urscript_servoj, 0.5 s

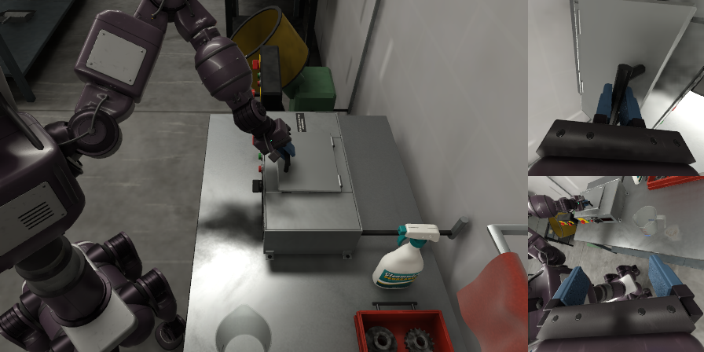R joints 73 49 -14 113 -69 85 22, 495 -85 484, 0 81 -59, 86 -29 -41, 94. L joints 59 134 -93 128 -137 33 3, 339 650 185, 45 44 -77, -55 -55 -63, 15. Torso joints 250. Camera 790 53 962, -43 48 -77, 72 69 3
servoj([1.2726, 0.8465, -0.2529, 1.9695, -1.2056, 1.4854, 0.3855]) # right
rq_move(0) # right
servoj([1.0291, 2.3347, -1.6298, 2.2376, -2.3862, 0.5754, 0.0555]) # left
rq_move(213) # left
set_torso([0.250])

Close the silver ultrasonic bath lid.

servoj([1.2727, 0.8459, -0.2538, 1.9690, -1.2063, 1.4853, 0.3854]) # right
servoj([1.0579, 2.3283, -1.6701, 2.2458, -2.4692, 0.5863, 0.1227]) # left
rq_move(221) # left
